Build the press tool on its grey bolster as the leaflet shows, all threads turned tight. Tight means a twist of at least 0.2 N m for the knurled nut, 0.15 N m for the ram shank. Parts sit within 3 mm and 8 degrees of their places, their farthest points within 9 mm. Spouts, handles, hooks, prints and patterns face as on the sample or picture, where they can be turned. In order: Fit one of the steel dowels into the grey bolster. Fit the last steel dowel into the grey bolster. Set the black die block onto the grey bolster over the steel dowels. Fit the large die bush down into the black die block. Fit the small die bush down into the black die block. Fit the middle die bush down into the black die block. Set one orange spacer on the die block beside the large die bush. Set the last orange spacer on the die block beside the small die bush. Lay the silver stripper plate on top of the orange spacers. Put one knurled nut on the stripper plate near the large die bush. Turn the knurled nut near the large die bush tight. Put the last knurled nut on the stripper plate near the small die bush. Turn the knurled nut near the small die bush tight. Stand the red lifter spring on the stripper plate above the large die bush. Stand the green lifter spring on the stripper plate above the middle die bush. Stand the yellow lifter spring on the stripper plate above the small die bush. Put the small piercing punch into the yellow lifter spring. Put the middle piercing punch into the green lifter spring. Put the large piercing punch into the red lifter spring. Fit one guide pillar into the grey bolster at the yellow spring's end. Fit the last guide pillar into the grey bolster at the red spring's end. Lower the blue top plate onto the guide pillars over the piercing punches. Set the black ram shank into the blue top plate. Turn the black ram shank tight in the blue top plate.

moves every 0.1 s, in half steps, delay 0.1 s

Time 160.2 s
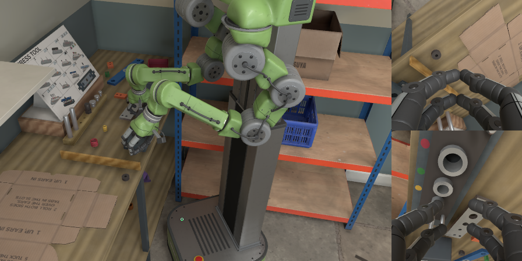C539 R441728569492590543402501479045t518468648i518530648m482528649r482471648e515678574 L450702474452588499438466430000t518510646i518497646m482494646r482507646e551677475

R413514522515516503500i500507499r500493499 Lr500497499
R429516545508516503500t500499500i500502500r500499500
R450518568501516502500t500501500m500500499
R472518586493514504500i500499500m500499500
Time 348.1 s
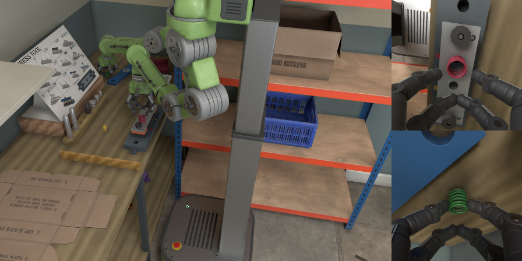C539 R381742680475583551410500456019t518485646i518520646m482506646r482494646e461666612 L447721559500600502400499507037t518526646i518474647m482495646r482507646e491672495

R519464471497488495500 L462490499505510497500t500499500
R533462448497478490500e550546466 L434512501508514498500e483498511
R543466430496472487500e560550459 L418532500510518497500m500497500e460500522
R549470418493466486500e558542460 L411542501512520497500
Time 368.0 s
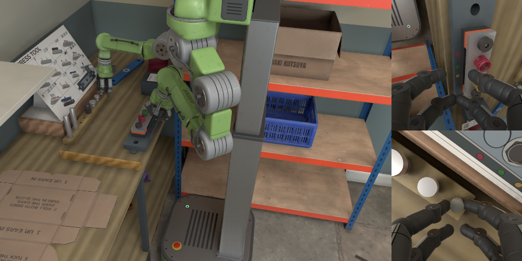C539 R391739620487599494456500590016t518485647i518517647m482510647r482489647e471666598 L466713543476588542408466520026t518521647i518479647m482494646r482505646e517674451

Rm500495500r500505500
Rm500496500r500505500
Rt500505498i500494498m500495497r500505497
Rt500503500i500498500m500497499r500503499
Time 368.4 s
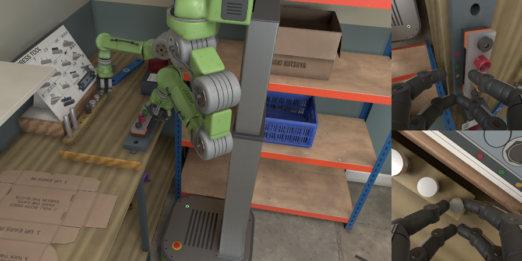C539 R391739620487599494456500590017t518484647i518517646m482507647r482493647e471666598 L466713543476588542408466520026t518521647i518479647m482494646r482505646e517674451

Rt500501500i500501500m500498499r500501499
Rt500503499i500494498m500492497r500508497
Rt500508497i500487495m500486494r500514494
Rt500511495i500483493m500482491r500518491
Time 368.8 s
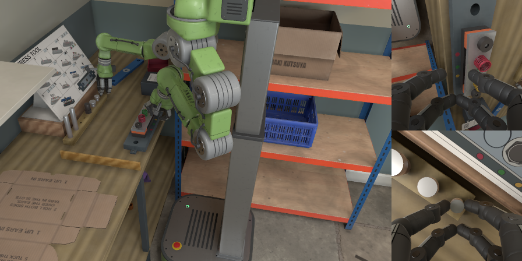C539 R391739620487599494456500590014t518485646i518516646m482506647r482494646e471666598 L466713543476588542408466520026t518521647i518479647m482494646r482505646e517674451

Ri500485494
Ri500485494
hold
hold
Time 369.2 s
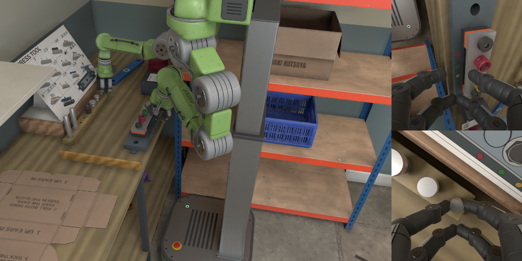C539 R391739620487599494456500590012t518486646i518515646m482505646r482494646e471666598 L466713543476588542408466520026t518521647i518479647m482494646r482505646e517674451

R502488499
R502476499
R502470499
R502472499
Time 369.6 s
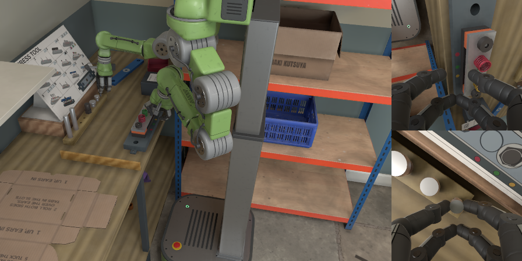C539 R391736620487599494456500590012t518486646i518515646m482505646r482494646e471665598 L466713543476588542408466520026t518521647i518479647m482494646r482505646e517674451

R502482499
hold
hold
hold
R513492494500494500500
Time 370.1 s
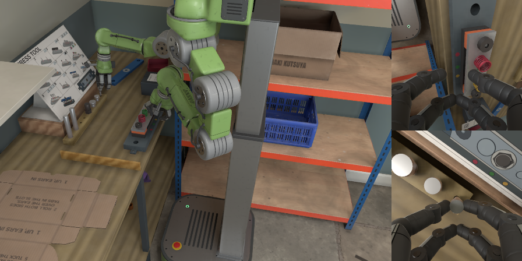C539 R391733620487599494456500590012t518486646i518515646m482505646r482494646e472664598 L466713543476588542408466520026t518521647i518479647m482494646r482505646e517674451

R527484482500486500500
R547480468502474499500
R563478456502466499500
R573478449501460497500
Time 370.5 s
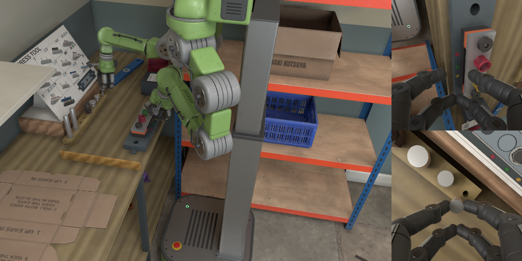C539 R396730616487599493447499585012t518486646i518515646m482505646r482494646e477665595 L466713543476588541408466520026t518521647i518479647m482494646r482505646e517674451

R576478445501458497500
R576478445501458497500 L502500499
R576478445500456496500
R575478443500456496500
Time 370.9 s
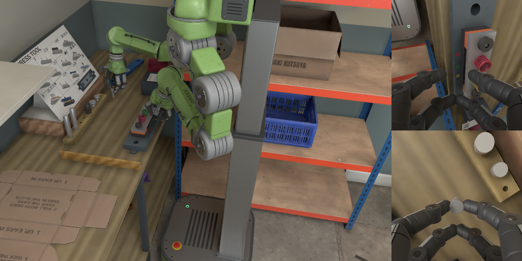C539 R414725604491599491422498562012t518486646i518515646m482505646r482494646e495667587 L466714543476588542408466520026t518521647i518479647m482494646r482505646e517674451

R575476443500456496500e562502476
R576476445498458496500e562512481 Le500500500
R576474447496458497500e563508483
R576472450497458499500e560506486 Le500496500
